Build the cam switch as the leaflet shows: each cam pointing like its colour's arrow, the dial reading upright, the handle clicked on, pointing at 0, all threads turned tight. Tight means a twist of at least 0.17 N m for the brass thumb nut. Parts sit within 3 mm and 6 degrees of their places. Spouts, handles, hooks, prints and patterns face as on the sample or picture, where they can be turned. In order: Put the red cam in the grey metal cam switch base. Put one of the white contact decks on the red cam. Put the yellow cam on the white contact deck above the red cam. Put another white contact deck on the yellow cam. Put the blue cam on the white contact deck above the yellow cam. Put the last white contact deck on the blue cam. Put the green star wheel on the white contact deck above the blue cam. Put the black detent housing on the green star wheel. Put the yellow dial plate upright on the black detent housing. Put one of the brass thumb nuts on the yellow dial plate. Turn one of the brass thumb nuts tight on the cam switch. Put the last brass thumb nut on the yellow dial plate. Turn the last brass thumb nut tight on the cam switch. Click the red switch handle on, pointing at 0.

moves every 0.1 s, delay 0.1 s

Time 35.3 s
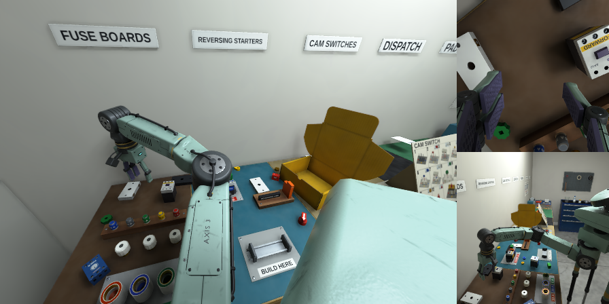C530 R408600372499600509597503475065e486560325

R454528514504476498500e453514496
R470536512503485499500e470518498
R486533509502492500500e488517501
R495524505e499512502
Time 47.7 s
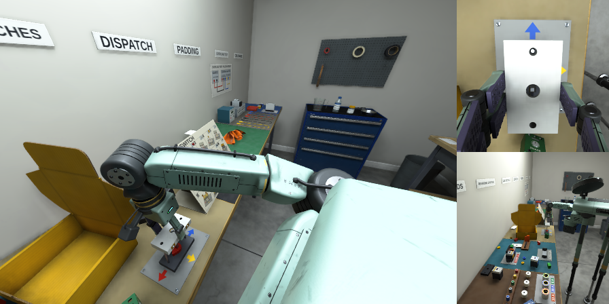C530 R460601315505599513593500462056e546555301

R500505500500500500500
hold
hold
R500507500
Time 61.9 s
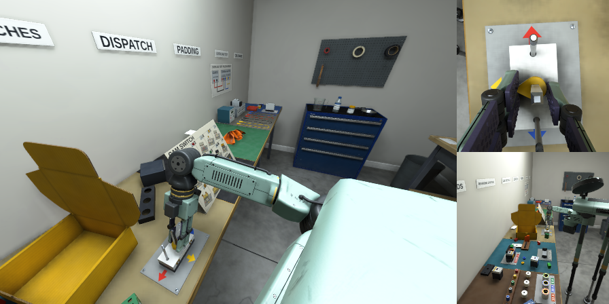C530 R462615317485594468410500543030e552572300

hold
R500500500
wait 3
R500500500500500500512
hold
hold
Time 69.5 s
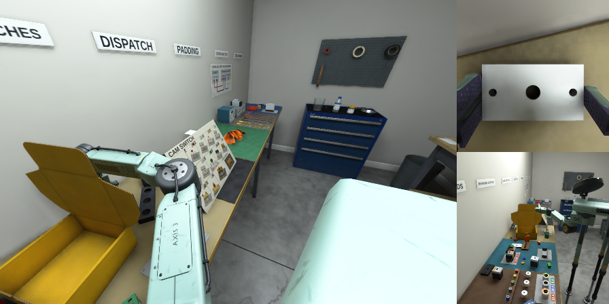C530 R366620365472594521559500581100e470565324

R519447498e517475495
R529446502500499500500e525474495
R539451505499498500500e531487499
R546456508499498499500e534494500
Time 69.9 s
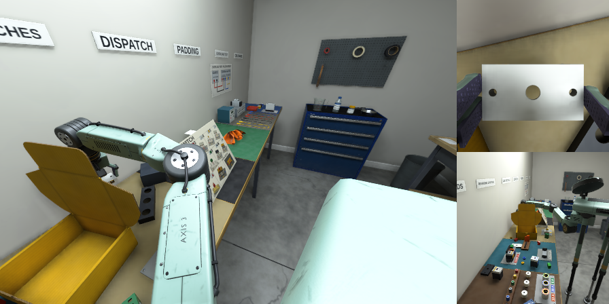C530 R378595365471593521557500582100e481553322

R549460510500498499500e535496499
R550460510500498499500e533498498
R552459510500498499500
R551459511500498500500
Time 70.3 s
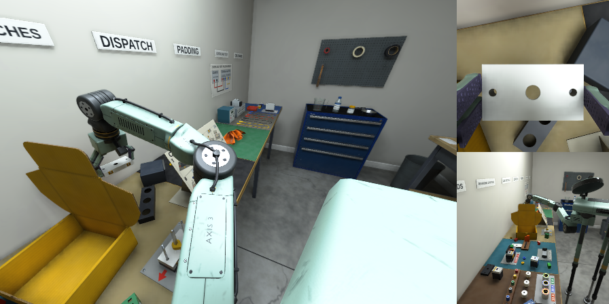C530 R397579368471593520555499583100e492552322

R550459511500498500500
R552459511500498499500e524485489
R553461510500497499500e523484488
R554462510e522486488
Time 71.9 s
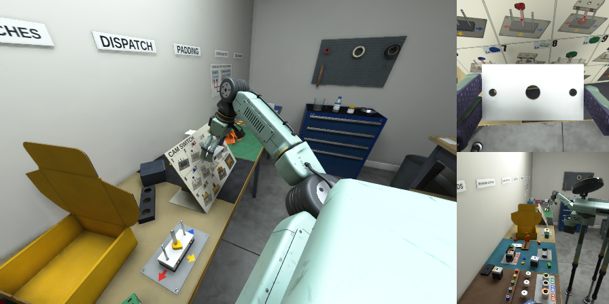C530 R486578382468593515542499591100e544560304

R520532500499499500500e513521493
R513520501e506512497
R506510501e503504498
hold
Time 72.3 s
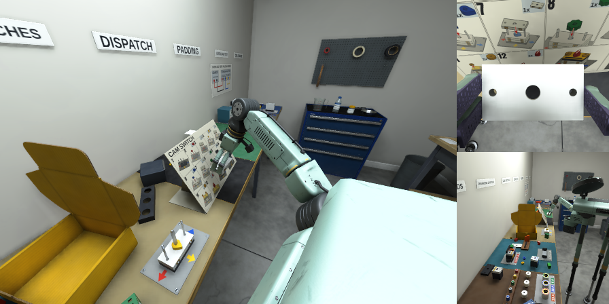C530 R494590383467594514540500592100e551570301

hold
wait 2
B499503500
B498508500
R499499499 B496514501
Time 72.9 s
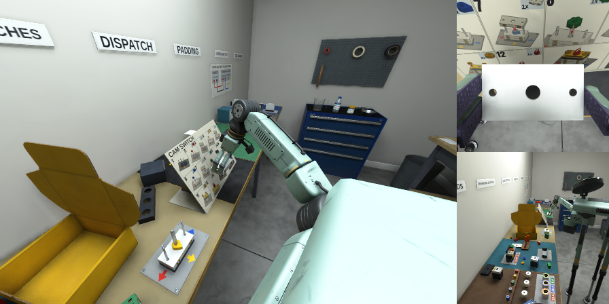C530 R494591383468594514540500591100e551570300

B494519501
B492523501
B491528501
B490532501
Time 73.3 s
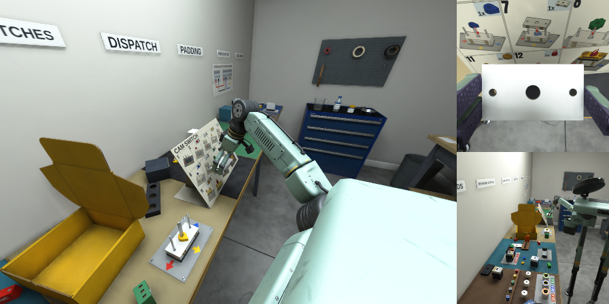C530 R494591383468594514540500592100e551570300

B489536501
B488539502
B488541502
B487543502
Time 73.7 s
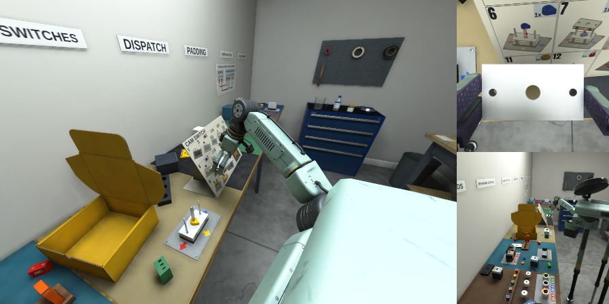C530 R494590383468594514540500592100e551570301

B487542502
B487542502
B488541501
B488539501
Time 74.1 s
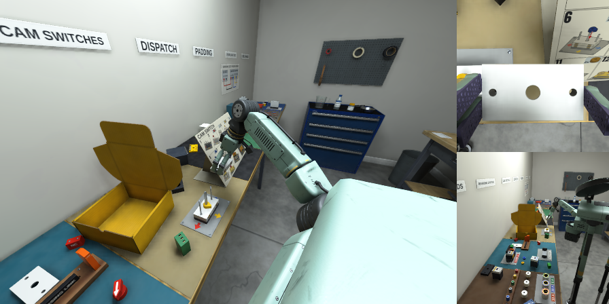C530 R494590383468594514540500591100e550570299

B488538502
B489535502
B491531501
B492526501
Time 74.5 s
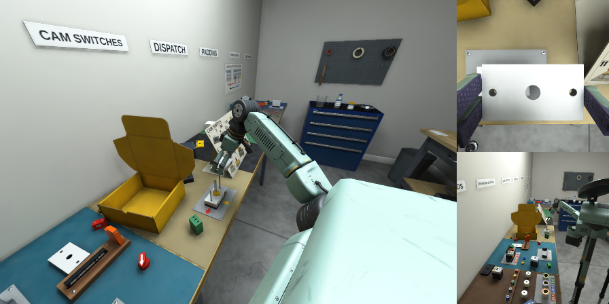C530 R494590383468594514540500591100e551570301

B493522501
B494517501
B496512500
B498506500
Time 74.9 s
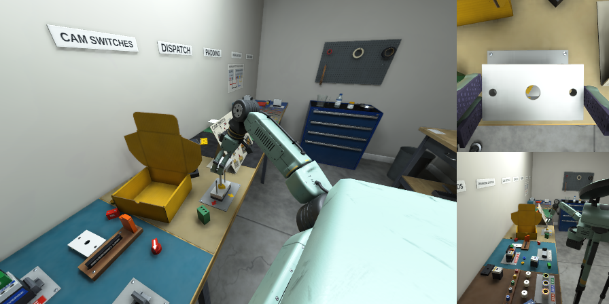C530 R494590383468594514540500591100e551570301

hold
hold
R500505500
R498509500
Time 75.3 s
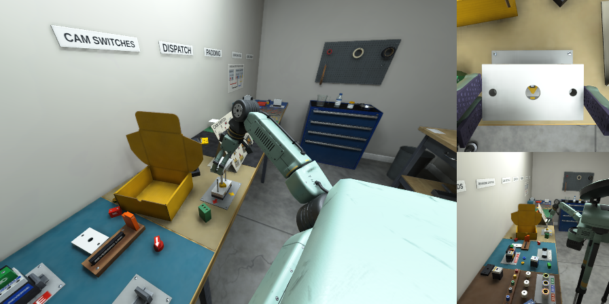C530 R494590383468594514540500591100e551570301

R498511500
R499510500
R500506500
hold
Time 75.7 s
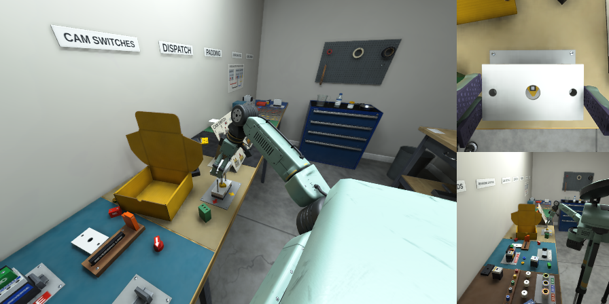C530 R493595383468594514540500591100e552573301

hold
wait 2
R499504500500499500500
R499508500
R500510500
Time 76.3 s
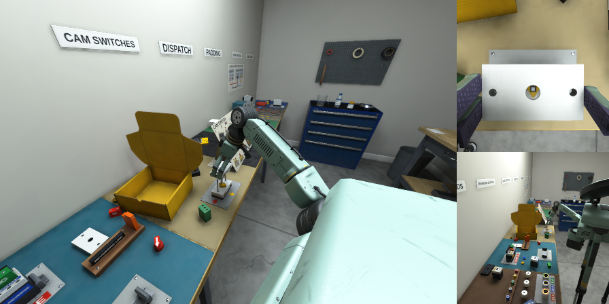C530 R493597383468594514540500592100e552573301

R501509500
R500509500
R499509500e502503498
R500509500e502502499
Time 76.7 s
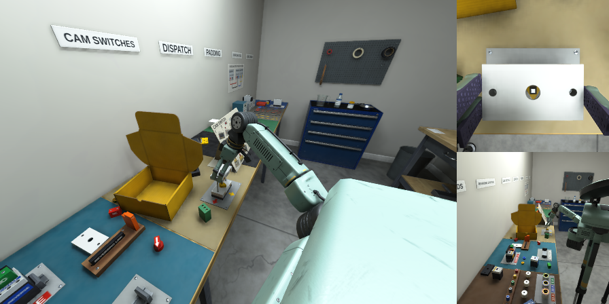C530 R493601383467594514540500592100e553576300

R500508500e502503498
R500505500
hold
hold
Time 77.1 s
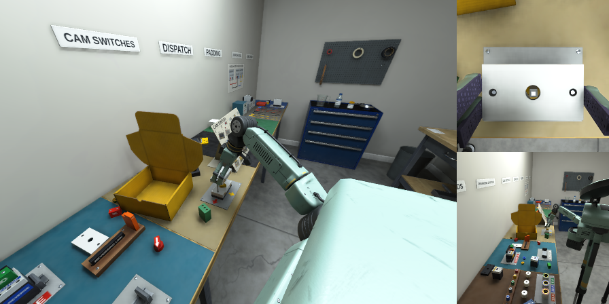C530 R493604383468594514540500592100e553577300

R500509500
R500519500
R500528500
R500529500e504515496
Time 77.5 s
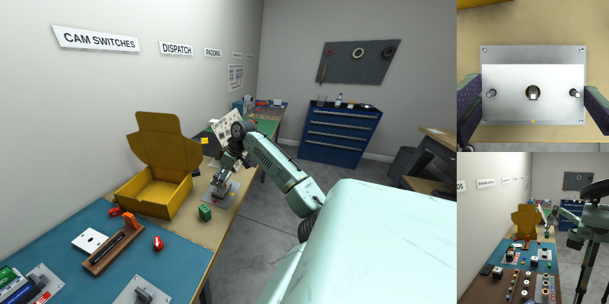C530 R493609383468594514540500592100e554580299

R500522500
R500512500
hold
hold
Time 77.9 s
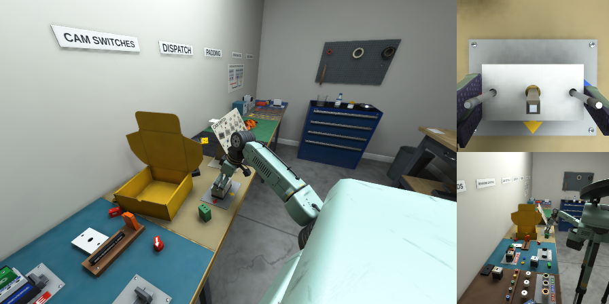C530 R493617383468594514540500592100e555585298

R500500500
hold
R500501499
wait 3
R500501500500500500510
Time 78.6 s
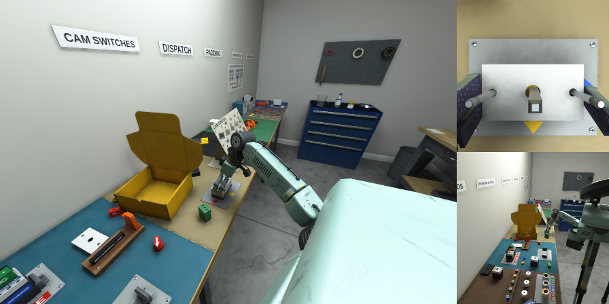C530 R493617383468594514540500592100e555585298

R500501500500500500508
hold
hold
hold
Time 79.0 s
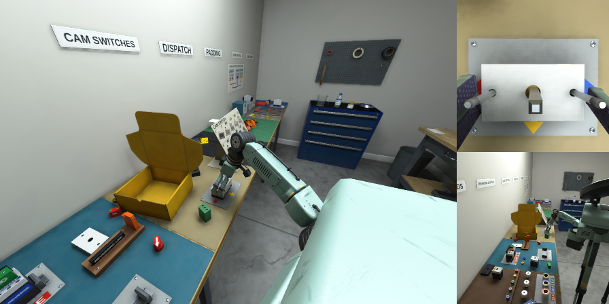C530 R493618383468594514540500592109e555585298

hold
R500491500
R500481500
R500469500e497481503
R500460500500500500460e495475504
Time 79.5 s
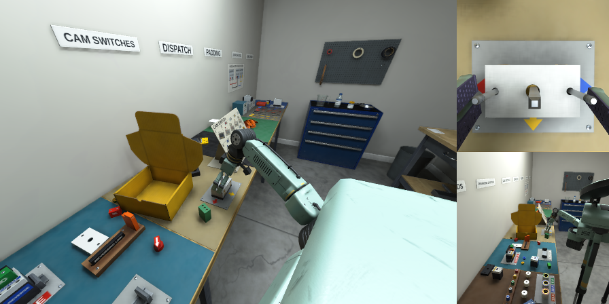C530 R493614383468593514540500592109e555583299

R499455499500500500460e493474506
R496456496500498499460e493476504
R485467484502492497460e496480501
R472484470504485495460e500491498
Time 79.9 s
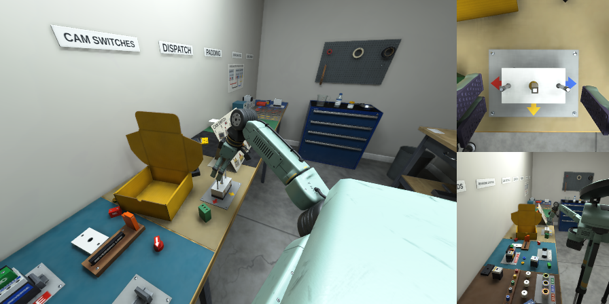C530 R491593381468594514537499593092e552571300

R464497460505480494460e502498498
R459504455505477493463e501500499
R458507454504476493500e498499502
R457508453504475494500e494499506
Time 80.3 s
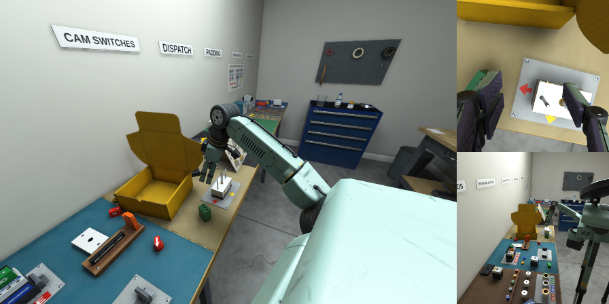C530 R478592366473595513512490599060e553570299

R457507454503475494500e491498509
R458507454503475494500e486497513
R457507453503475494500e482495516
R458508453503475494500e478494518
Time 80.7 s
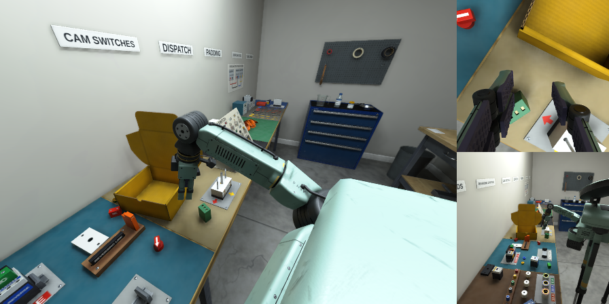C530 R460595346478597510475485596041e549569303

R458508454502476494500e474493520
R457507453502475494500e468491522
R458506454501475495500e463491523
R458507454501475495500e458491523
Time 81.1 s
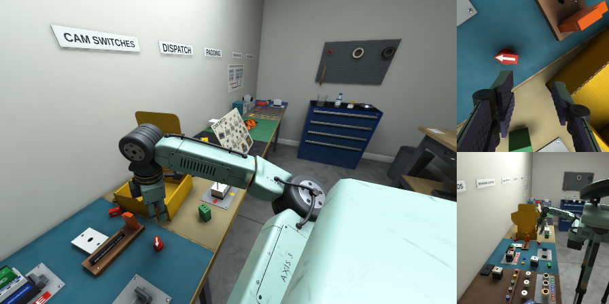C530 R440598323485599507437485576041e533564314

R458507454501476495500e452490522
R459507455500476495500e448491520
R458507453500475496500e443491517
R458507455500476496500e440492513
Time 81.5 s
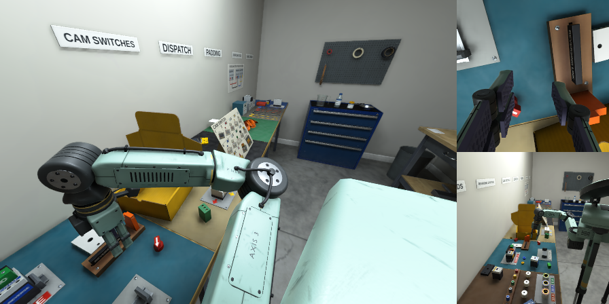C530 R424601305491599505415490551041e516560320

R458507455500475496500e436493509
R458507455499475496500e434496505
R459510454498476496500e434500501
R461515457498477497500e437504497
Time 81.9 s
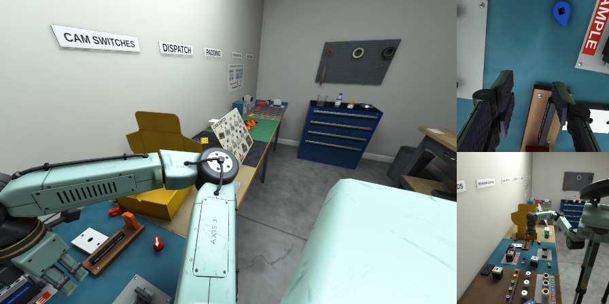C530 R406604285496600502402496517041e488557324

R471525469499483498500e455511497
R482533481499489499500e472516499
R492530491
R497522497
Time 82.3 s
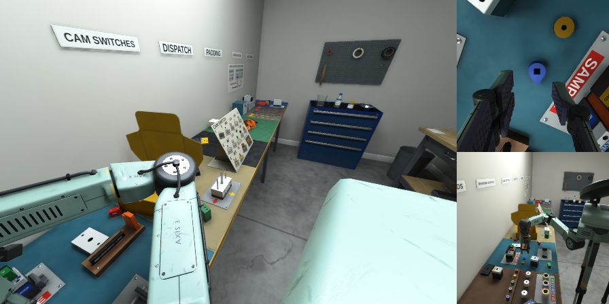C530 R394614271501600500400501490041e467560323

R500511500500500501500
hold
hold
hold
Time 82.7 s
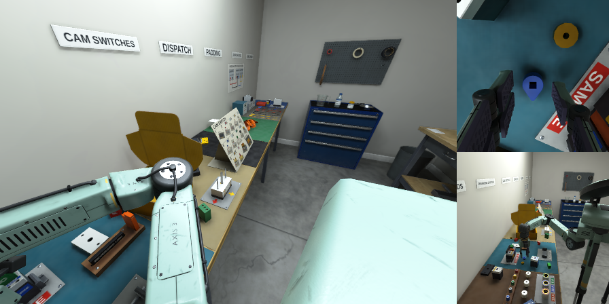C530 R393620270500600500401500489041e466564323

hold
R499505501
R499511501500501500500
R500513500
R501512500
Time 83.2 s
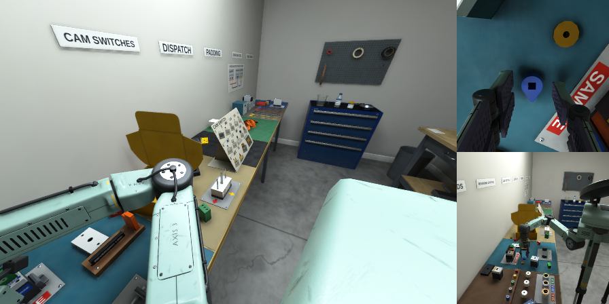C530 R393622270500600500401500490041e466565323

R500507500
hold
R500500500
R500500500500500500480
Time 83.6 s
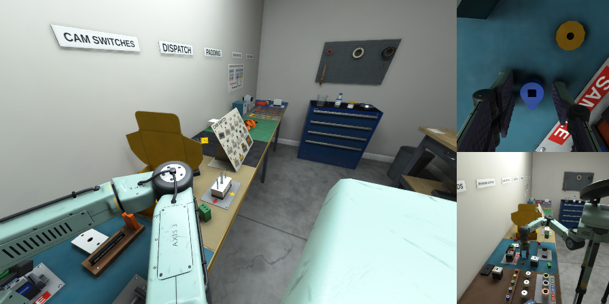C530 R393625270500600500401500490041e466567324

hold
hold
hold
hold
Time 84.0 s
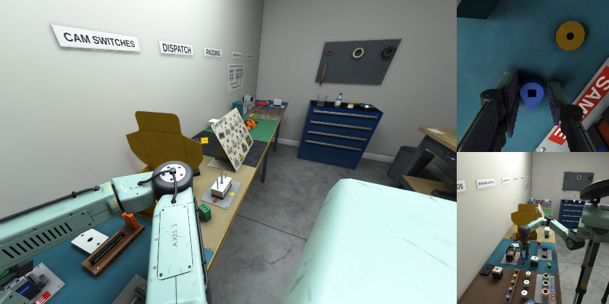C530 R393625270500600500401500490024e466567324

hold
hold
hold
R500490500e501492499
R500479501e502487498
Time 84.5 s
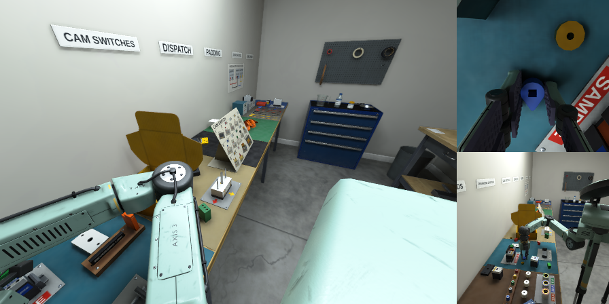C530 R393625270500600500401500490024e466567324

R501465501e504482497
R504455504500501500500e508480497
R515456517500502500500e523483500
R528463531500504500500e539489503
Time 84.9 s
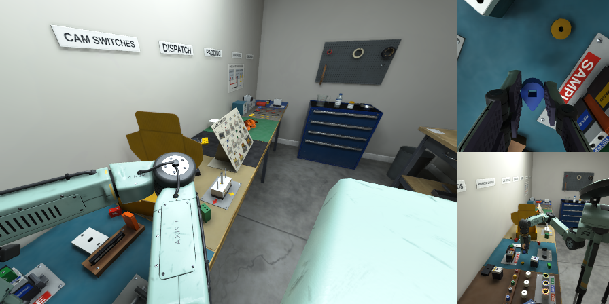C530 R394609272500600500400500491024e468560323

R538476542500506500500e553498506
R542488546500506500500e558506504
R544494549500506499500e562503499
R543496548500506499500e561493491
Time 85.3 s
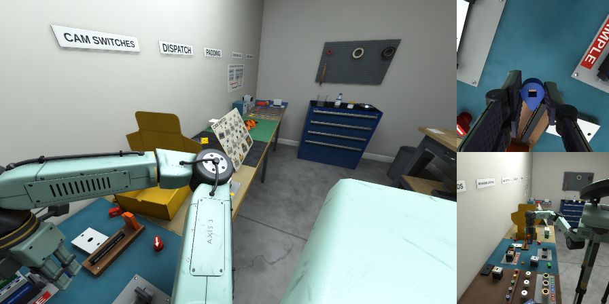C530 R410600290499600500400499499024e489558324

R543495548500506499500e557497489
R544495548500506499500e555495484
R543495548500506499500e549493481
R543495548501507499500e543498482
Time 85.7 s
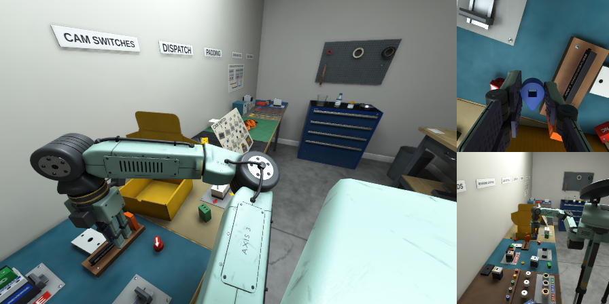C530 R429598311500600499400500508024e514557320

R544495549501507500500e537504484
R543495548500506500500e533494480
R544495549500506499500e528491480
R543494548501507499500e521497485
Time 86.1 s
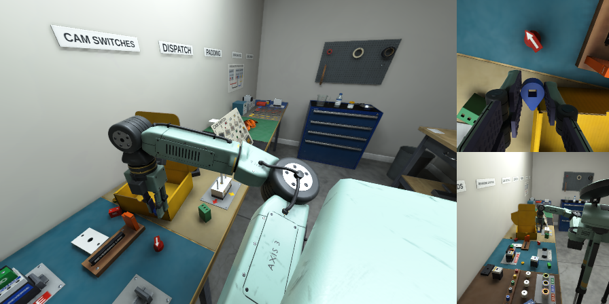C530 R450595335500600499402500519024e534555310

R543495549501507499500e516503490
R543496549501506499500e512504493
R543495548501506500500e508503495
R543495548501506500500e504502498
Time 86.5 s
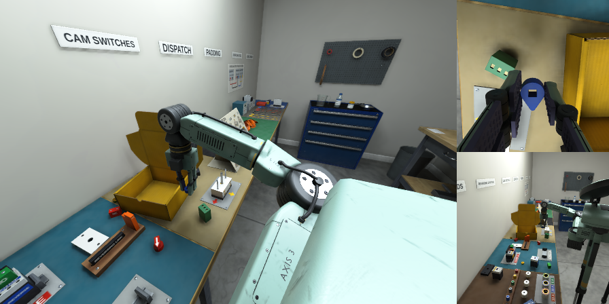C530 R466593353500600499404500527024e539556307

R543495549501507499500e499501501
R542496549501507499500e494500505
R539498545501506499500e492500506
R532502537501504500500e492501507
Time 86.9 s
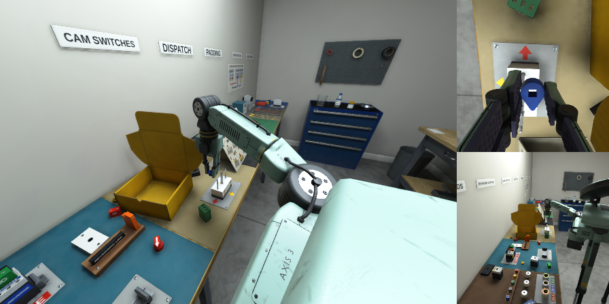C530 R485591374500600499407500536024e539557307

R520509525501503500500
R508515513
R500511504
hold
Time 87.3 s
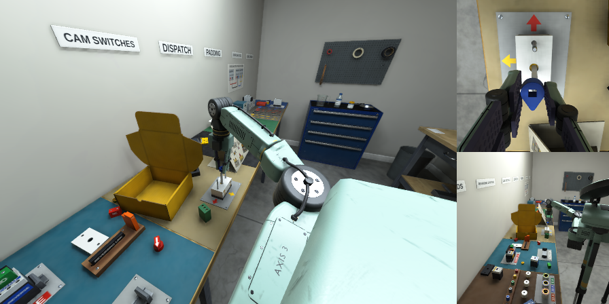C530 R492595383499600500408500540024e538560309

hold
hold
R499504500
R498508500
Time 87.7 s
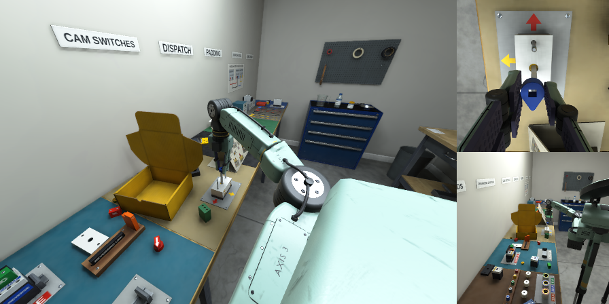C530 R492596383500600500408500540024e538560309

R499510501
R499511501
R500517500
R500523500e505509499
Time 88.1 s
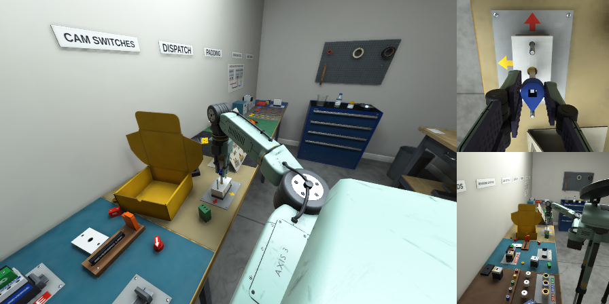C530 R492600383500600500408500540024e538562310

R500526500e505509499
R500525500
R500519500
R500510500
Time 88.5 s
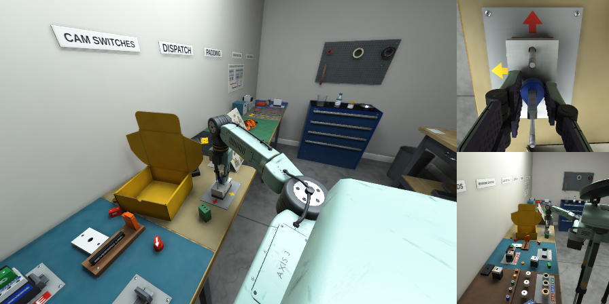C530 R492611383500600500408500540024e540567309

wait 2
R500501500
hold
R500501500500500500509
hold
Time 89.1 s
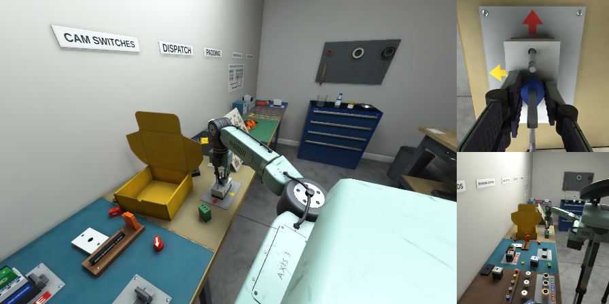C530 R492613383500600500408500540024e541568309

hold
hold
hold
hold
R500491500
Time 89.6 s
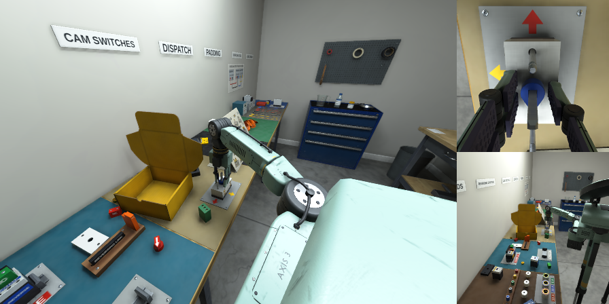C530 R492613383500600500408500540033e541568309

R500481500
R500468500
R499460499500501499539e491477500
R495457493500503499500e492474498
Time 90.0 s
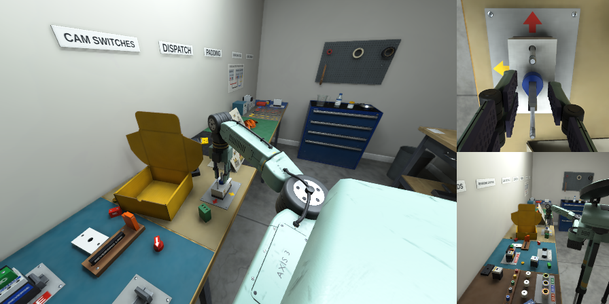C530 R492605383500600500408500540033e540565309

R489461485500506500500e496478496
R478475470500512500500e503485492
R469490457500518500500e509490489
R464498451500521500500e510491489
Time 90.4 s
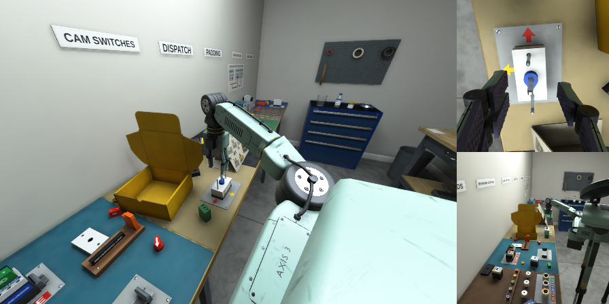C530 R486589376500600500413500549057e538556307

R462499449499522501500e506489491
R460500450499522501500e501488494
R459501454499522501500e494485497
R453503457499523501500e487490505
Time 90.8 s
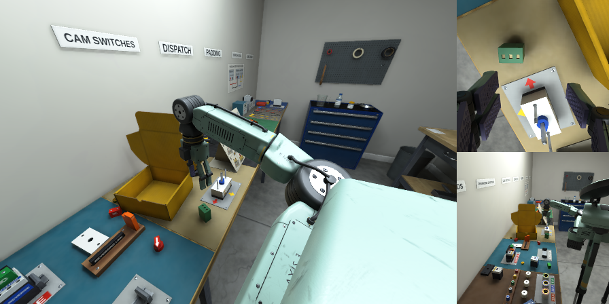C530 R471589355500600501432500574072e541551303

R450505461499523501500e480500515
R445508466499522501500e472497519
R443510471499522501500e465493519
R443511477499521500500e459501524
